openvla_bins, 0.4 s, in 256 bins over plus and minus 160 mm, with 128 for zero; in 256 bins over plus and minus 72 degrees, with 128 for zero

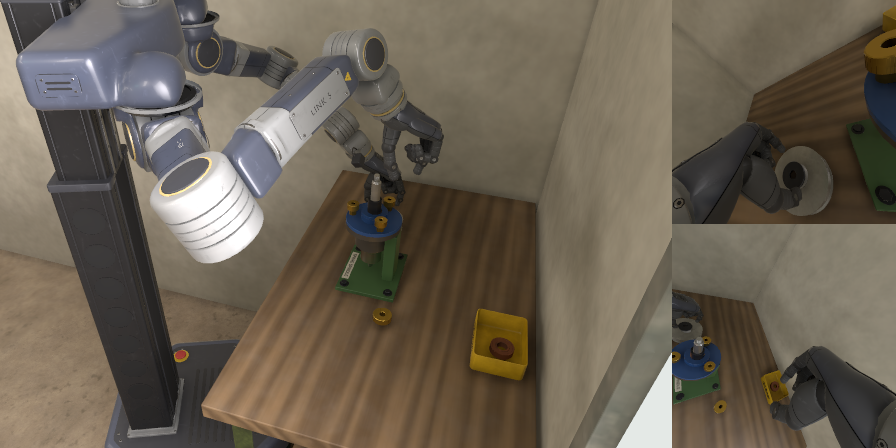R 117 -90 878, -3 81 58, 91 -22 36, 17, tips 14 24 125, 15 70 126, 7 43 74, -10 41 66, -22 40 60. L 122 -56 1350, -2 82 57, -99 5 -10, 37, tips 15 -11 124, 15 -82 125, 7 -44 74, -10 -41 66, -21 -39 59. Base. Camera 821, 2 -81 -58

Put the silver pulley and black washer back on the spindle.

128 128 128 128 128 128 45 128 128 128 128 128 128 128 128 128 128 128 128 128 128 128 128 130 132 128 127 128 97 128 128 128 128 128 128 128 128 128 128 128 128 128 128 128 128 128 128
